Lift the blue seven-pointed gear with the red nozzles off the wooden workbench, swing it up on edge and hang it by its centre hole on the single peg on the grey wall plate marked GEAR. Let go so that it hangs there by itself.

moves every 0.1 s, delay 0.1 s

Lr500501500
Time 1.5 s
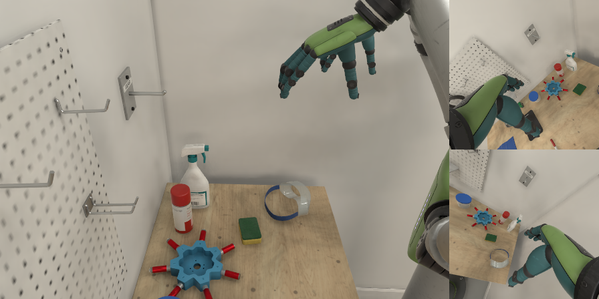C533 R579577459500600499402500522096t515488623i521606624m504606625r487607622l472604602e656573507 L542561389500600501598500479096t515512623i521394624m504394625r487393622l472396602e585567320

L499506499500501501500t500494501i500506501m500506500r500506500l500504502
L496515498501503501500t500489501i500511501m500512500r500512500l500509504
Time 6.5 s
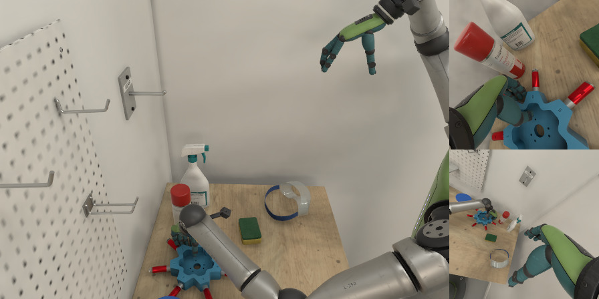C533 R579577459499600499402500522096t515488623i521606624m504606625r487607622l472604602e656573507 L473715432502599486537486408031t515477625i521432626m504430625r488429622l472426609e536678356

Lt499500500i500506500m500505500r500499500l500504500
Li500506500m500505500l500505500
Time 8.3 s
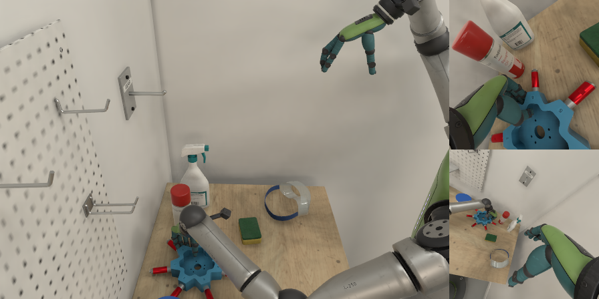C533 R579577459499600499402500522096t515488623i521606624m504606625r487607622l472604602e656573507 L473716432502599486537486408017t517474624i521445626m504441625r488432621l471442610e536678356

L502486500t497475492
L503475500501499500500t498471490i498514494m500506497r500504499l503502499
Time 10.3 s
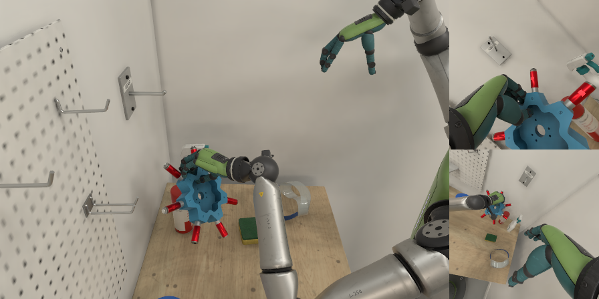C533 R579577459500600499402500522096t515488623i521606624m504606625r487607622l472604602e656573507 L478643436437575520564564458016t517474625i521445625m504441625r488432621l473441609e536676349

L505472504509489512500
L505474505509490511500
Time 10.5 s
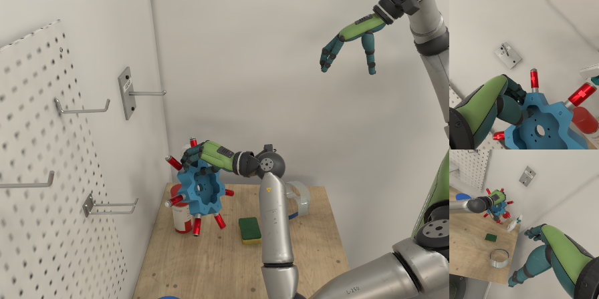C533 R579577459500600499402500522096t515488623i521606624m504606625r487607622l472604602e656573507 L479636437429567519561573468016t516474625i521445625m504441625r488432622l472441609e535677353

L504475505510490511500
L504476504510489512500
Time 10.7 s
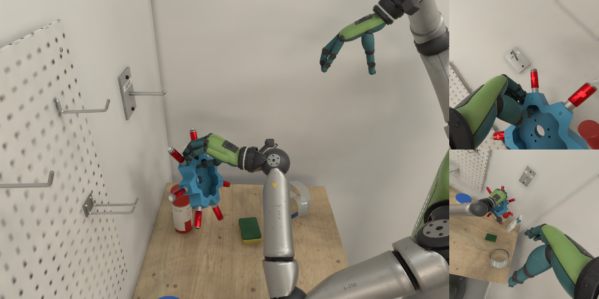C533 R579577459500600499402500522096t515488623i521606624m504606625r487607622l472604602e656573507 L479631438422560519556580479016t516474625i521445625m504441625r488432622l472441609e535678357

L504478505509489511500
L503478506509489511500e500499522
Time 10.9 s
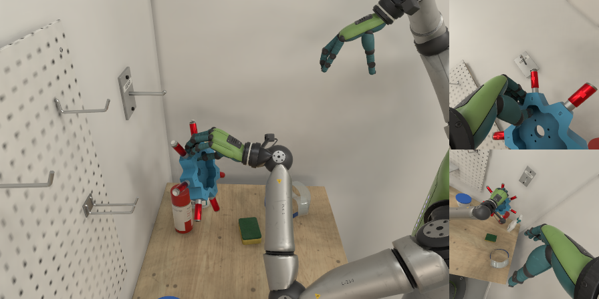C533 R579577459500600499402500522096t515488623i521606624m504606625r487607622l472604602e656573507 L480625439416551516550586489016t516474625i521445625m504441625r488432622l472441609e536679362

L503479506509489512500e500498521
L503480506510489512500t496466486i499515494m500507497r501505498l501502500e501499522
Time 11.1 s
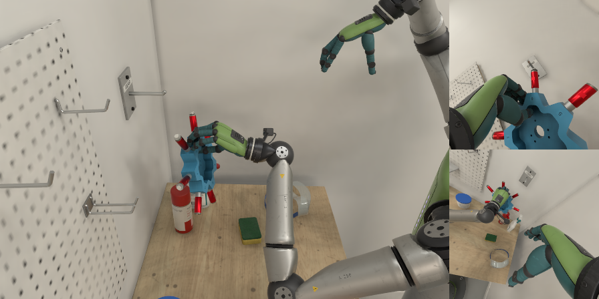C533 R579577459500600499402500522096t515488623i521606624m504606625r487607622l472604602e656573507 L480621440410543512543590499016t516474625i521445625m504441625r488432622l472441609e536679367

L504481507510489511500
L503483507509490511500
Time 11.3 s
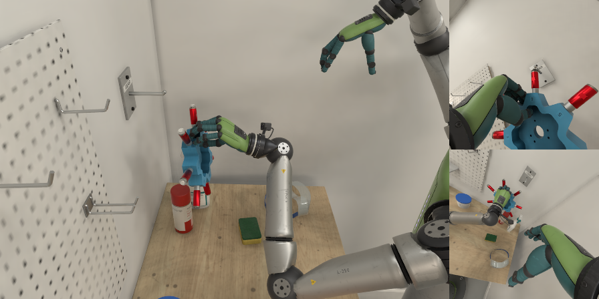C533 R579577459500600499402500522096t515488623i521606624m504606625r487607622l472604602e656573507 L481616442406534507535593510016t515474625i520446625m504441625r488431622l472440609e536678372

L502484506508491510500i501514494l502504499
L501488504507493508500
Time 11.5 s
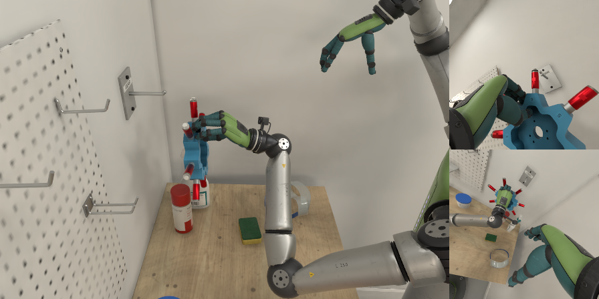C533 R579577459500600499402500522096t515488623i521606624m504606625r487607622l472604602e656573507 L481612443403526502526595518015t514474624i519446625m504442625r488431621l472440610e537678377

L502491503505495506500
hold
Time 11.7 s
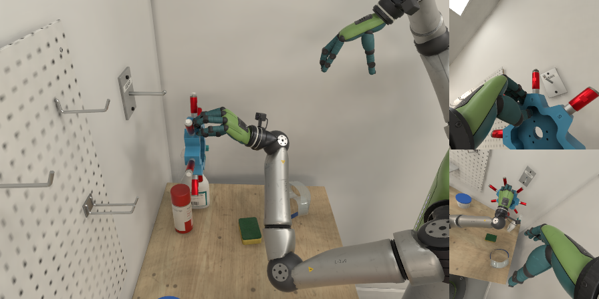C533 R579577459500600499402500522096t515488623i521606624m504606625r487607622l472604602e656573507 L481610443402521499520595524016t514475625i521446625m505442625r488431621l472440610e537677381

L500498500i499512495r500504499
hold
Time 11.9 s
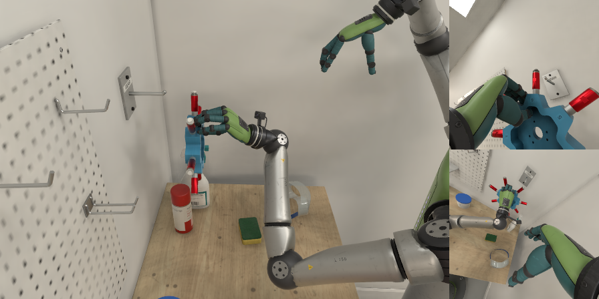C533 R579577459499600499402500522096t515488623i521606624m504606625r487607622l472604602e656573507 L482609444402519498518595525016t514475625i521446625m505442625r488431621l472440610e537677383

hold
L501499500
hold
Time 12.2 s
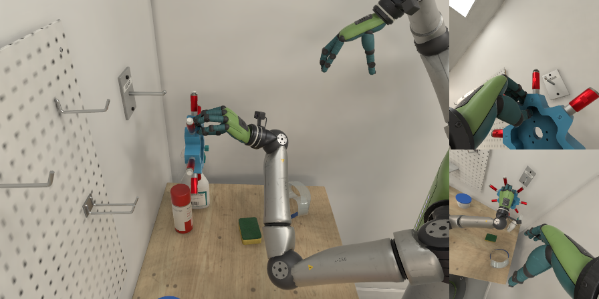C533 R579577459499600499402500522096t515488623i521606624m504606625r487607622l472604602e656573507 L482609444402519498518595525016t514475624i521446625m505442625r488431621l472440610e537677382

hold
hold
L499488503
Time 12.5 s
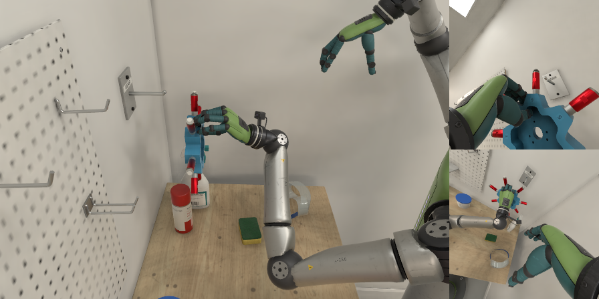C533 R579577459499600499402500522096t515488623i521606624m504606625r487607622l472604602e656573507 L482609444402519498518595525016t514475624i521446625m505442625r488431621l472440610e537677382

L498476507
L498464510500501500500e494476518
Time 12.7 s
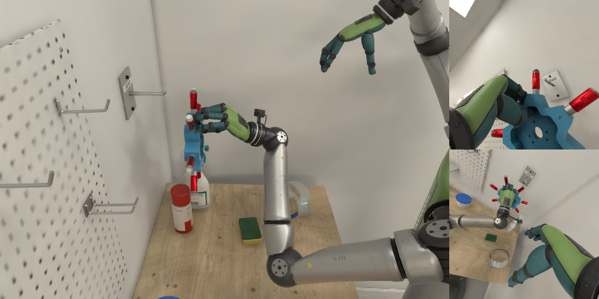C533 R579577459500600499402500522096t515488623i521606624m504606625r487607622l472604602e656573507 L481606445402519498518595525016t514475624i521446625m505442625r488431621l472440610e537676383

L497456512e493469520
L496450513501501500500e495464523
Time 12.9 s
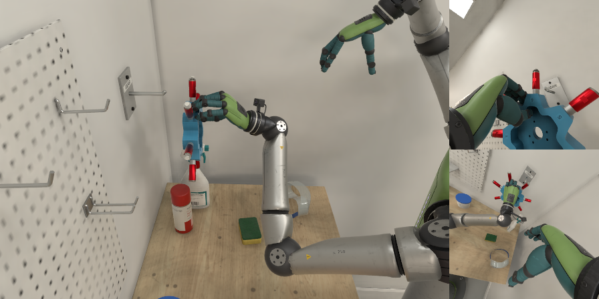C533 R579577459500600499402500522096t515488623i521606624m504606625r487607622l472604602e656573507 L480598447402520498519595525016t514475624i521446625m505442625r488431621l472440610e536671387

L495450515501502500500t499465486m500505498e497463524
L493456513e499466519
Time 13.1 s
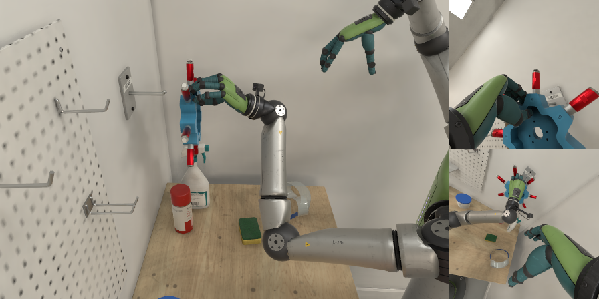C533 R579577459500600499402500522096t515488623i521606624m504606625r487607622l472604602e656573507 L479587450402520499519595525016t514475624i521446625m505442625r488431621l472440610e534663393

L490466509
L485479505
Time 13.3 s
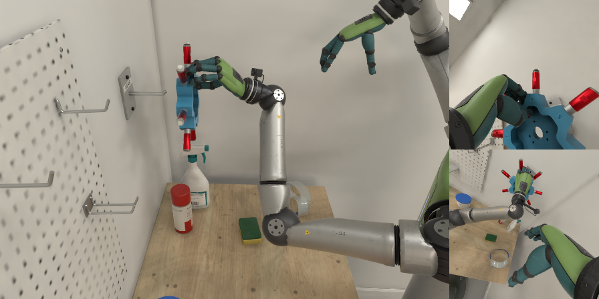C533 R579577459499600499402500522096t515488623i521606624m504606625r487607622l472604602e656573507 L478578453402520500519595525016t514475624i521446625m505442625r488431621l472440610e534655397

L482491503
L482498501
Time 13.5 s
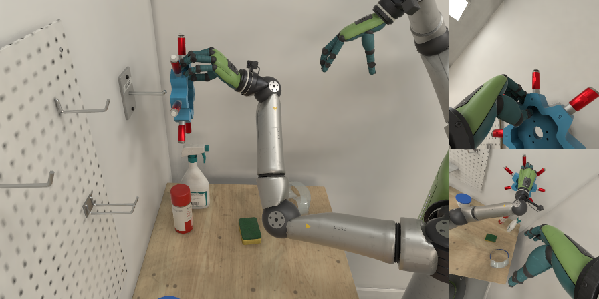C533 R579577459499600499402500522096t515488623i521606624m504606625r487607622l472604602e656573507 L474575454402520500519595525016t514475624i521446625m505442625r488431621l472440610e534651399

L486499501500501501500
L488499500
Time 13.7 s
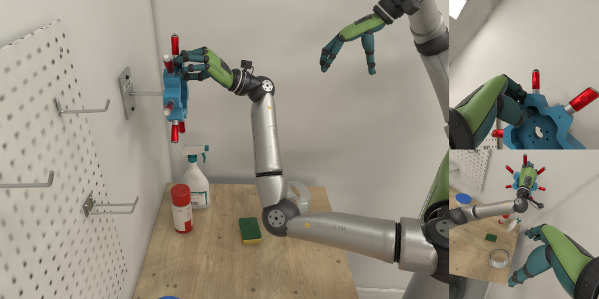C533 R579577459499600499402500522096t515488623i521606624m504606625r487607622l472604602e656573507 L470574454402520500519595525016t514475624i521446625m505442625r488431621l472440610e534649399

L488500500
L488500500
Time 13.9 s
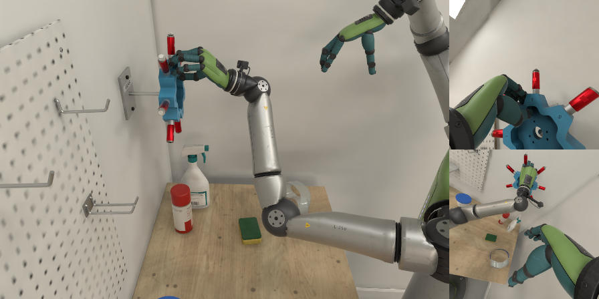C533 R579577459499600499402500522096t515488623i521606624m504606625r487607622l472604602e656573507 L467574454402520501519595525016t514475624i521446625m505442625r488431621l472440610e534649399

L490501501
L494500500
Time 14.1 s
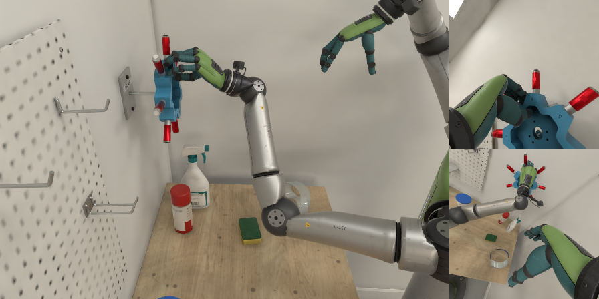C533 R579577459499600499402500522096t515488623i521606624m504606625r487607622l472604602e656573507 L465575454402520501519595525016t514475624i521446625m505442625r488431621l472440610e534649399

hold
hold
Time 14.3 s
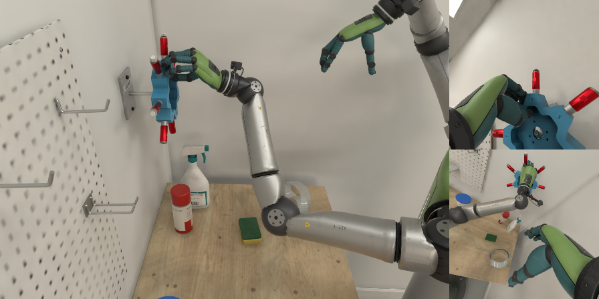C533 R579577459499600499402500522096t515488623i521606624m504606625r487607622l472604602e656573507 L464575454402519501519595525016t514475624i521446625m505442625r488431621l472440610e534648399

hold
L495502500
L489503500t500465486i499511495l502505498
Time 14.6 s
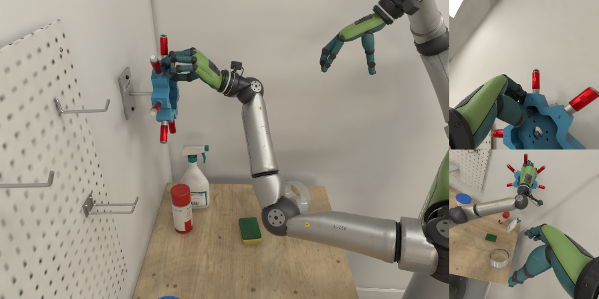C533 R579577459499600499402500522096t515488623i521606624m504606625r487607622l472604602e656573507 L464575454402519501519595525016t514475624i521446625m505442625r488431621l472440610e534648399

L484503501
L483501501
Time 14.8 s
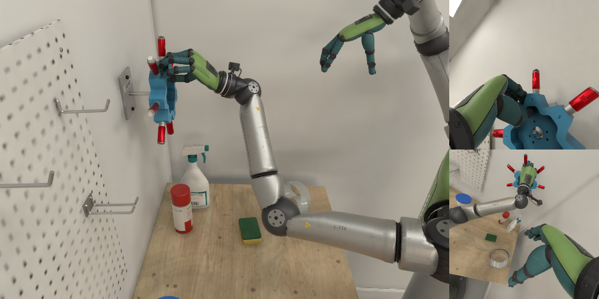C533 R579577459499600499402500522096t515488623i521606624m504606625r487607622l472604602e656573507 L461576454402519501519595524016t514475624i521446625m505442625r488431621l473440610e533648399

L483500501
L483500500r500505499l502503499
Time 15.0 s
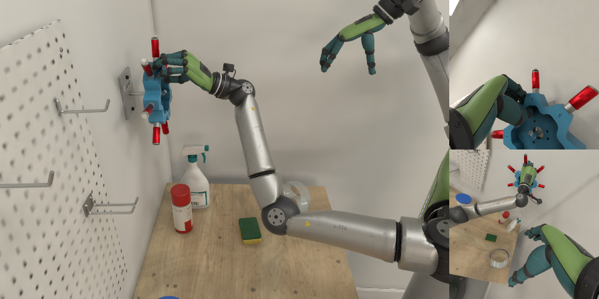C533 R579577459499600499402500522096t515488623i521606624m504606625r487607622l472604602e656573507 L457576455402520501519595525016t515474624i521446625m505442625r488431621l473440609e533647399

L483500500
L483500501
